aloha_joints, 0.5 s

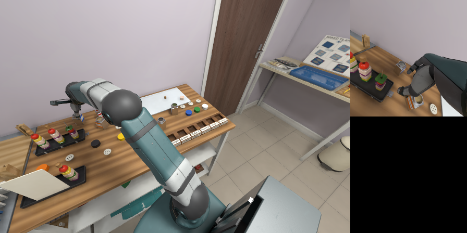R joints -11 37 73 29 28, 760 164 1025, 8 31 -95, 98 -20 2, 30, tips 15 15 125, 15 76 126, 6 44 74. Torso joints 565. Base. Head -42 44. Camera 1 118 1521, 54 -48 -69, -67 -74 0
[-0.190, 0.641, 1.267, 0.505, 0.493, 0.31, 0.015, 0.015, 0.125, 0.015, 0.076, 0.126, 0.006, 0.044, 0.074, 0.565, 0.000, 0.000, 0.000, -0.731, 0.767]

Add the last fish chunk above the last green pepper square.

[-0.018, 0.531, 1.490, 0.409, 0.418, 0.29, 0.015, 0.018, 0.125, 0.015, 0.076, 0.126, 0.006, 0.043, 0.073, 0.565, 0.000, 0.000, 0.000, -0.731, 0.767]
